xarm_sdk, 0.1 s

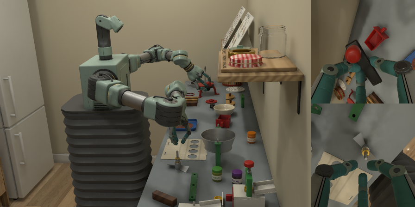R 357 -130 140, 0 0 -100, -100 4 0, 20, tips 0 -20 146, 15 8 146, -16 8 146. L 497 381 255, 59 23 -77, -42 -73 -54, 13, tips 0 22 146, 6 -9 141, -6 -9 141. Base. Camera 474 -1636 800, -13 94 -30, 99 12 -6
right.set_servo_cartesian([356.9, -130.3, 140.0, -180.0, 0.2, -92.0])
right.set_gripper_position(122)
right.move_thumb(0.0, -20.0, 145.9)
right.move_index(14.7, 8.3, 145.8)
right.move_middle(-15.5, 8.4, 145.9)
left.set_servo_cartesian([497.0, 380.9, 255.4, -145.2, -20.0, -42.8])
left.set_gripper_position(78)
left.move_thumb(0.0, 21.5, 145.7)
left.move_index(5.7, -9.4, 141.3)
left.move_middle(-5.5, -9.4, 141.0)
base.move(0.0, 0.0, 0.0)

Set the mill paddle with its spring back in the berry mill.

right.set_servo_cartesian([352.0, -133.0, 119.7, -180.0, 0.3, -92.0])
right.set_gripper_position(172)
right.move_thumb(0.0, -23.1, 146.2)
right.move_index(19.3, 10.9, 146.5)
right.move_middle(-20.3, 10.6, 146.5)
left.set_servo_cartesian([497.1, 380.9, 255.4, -145.2, -20.0, -42.8])
left.set_gripper_position(118)
left.move_thumb(0.0, -11.5, 124.7)
left.move_index(-18.6, 10.9, 117.5)
left.move_middle(18.1, 10.9, 118.2)
